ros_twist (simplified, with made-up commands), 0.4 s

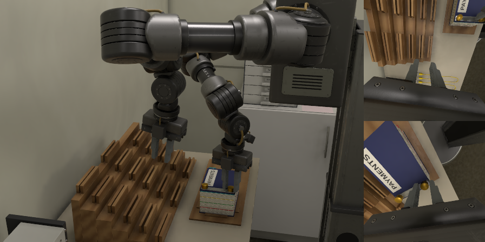R 230 57 108, 0 0 -100, -95 30 0, 26. L 408 195 259, 13 -8 -99, -98 15 -14, 28. Base. Camera 101 1290 830, 21 -90 -38, -98 -22 0

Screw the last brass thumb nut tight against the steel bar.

right_twist: {linear: {x: -0.002, y: -0.001, z: -0.001}, angular: {x: 0.00, y: 0.00, z: 1.98}}
right_gripper: {position: 0.026}
left_twist: {linear: {x: 0.000, y: 0.000, z: 0.000}, angular: {x: 0.00, y: 0.00, z: 0.00}}
left_gripper: {position: 0.028}
cmd_vel: {linear: {x: 0.000, y: 0.000}, angular: {z: 0.000}}
